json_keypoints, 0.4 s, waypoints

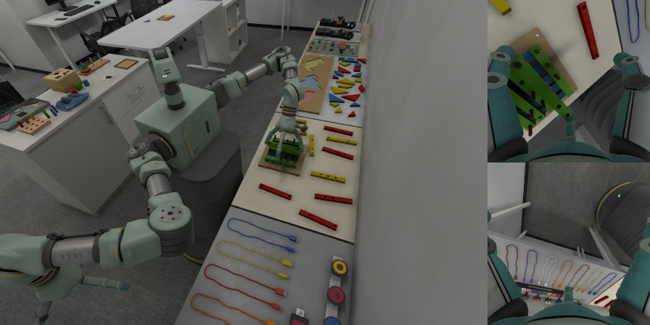R 165 -587 197, 0 0 -100, 0 100 0, 142, tips 0 -108 127, 96 55 129, -96 55 129. L 388 182 118, 7 -47 -88, 13 -87 48, 142, tips 0 80 146, 80 -41 142, -81 -41 141. Base. Camera 621 -488 838, -36 55 -75, 87 49 -5
{"right": {"points": [164.9, -586.7, 317.4, 164.7, -667.6, 197.3, 164.7, -505.5, 197.5], "thumb": [0.0, -108.1, 127.4], "index": [95.7, 55.2, 128.7], "middle": [-95.7, 55.2, 128.7]}, "left": {"points": [379.2, 239.0, 223.6, 398.2, 112.0, 156.7, 377.1, 252.9, 79.5], "thumb": [0.0, 79.8, 145.8], "index": [80.2, -40.8, 141.8], "middle": [-80.7, -41.5, 141.1]}, "base": [0.0, 0.0, 0.000]}

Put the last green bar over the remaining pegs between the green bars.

{"right": {"points": [164.8, -587.3, 317.0, 164.7, -668.2, 196.9, 164.7, -506.1, 197.1], "thumb": [0.0, -108.8, 126.7], "index": [95.9, 55.4, 128.4], "middle": [-95.9, 55.4, 128.4]}, "left": {"points": [379.0, 236.2, 206.9, 398.5, 109.3, 140.0, 376.9, 250.3, 62.8], "thumb": [0.0, 80.1, 146.0], "index": [65.5, -37.9, 147.6], "middle": [-66.7, -38.5, 146.4]}, "base": [0.0, 0.2, 0.000]}
